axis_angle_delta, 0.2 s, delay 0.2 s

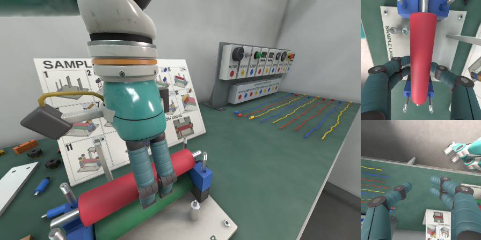R 388 -382 276, 0 0 -100, -71 70 0, 34, tips 0 -26 145, 12 25 147, -12 25 147. L 333 53 104, -1 0 -100, 83 56 0, 31, tips 0 24 145, 12 -24 146, -12 -24 146. Base. Head 0 26. Camera 200 0 266, 90 0 -44, 0 -100 0

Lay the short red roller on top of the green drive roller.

right position: 0.0 0.0 0.0; gripper: 3.4; thumb: 0.0 0.0 0.0; index: 0.0 0.0 0.0; middle: 0.0 0.0 0.0
left position: 0.0 0.0 -1.9; rotation: -0.71 -0.69 -0.16 0.1; gripper: 1.6; thumb: 0.0 -3.0 -1.5; index: 0.0 2.8 -1.1; middle: 0.0 2.6 -1.0
base: 0.0 0.0 0.0
head: -0.1 0.0
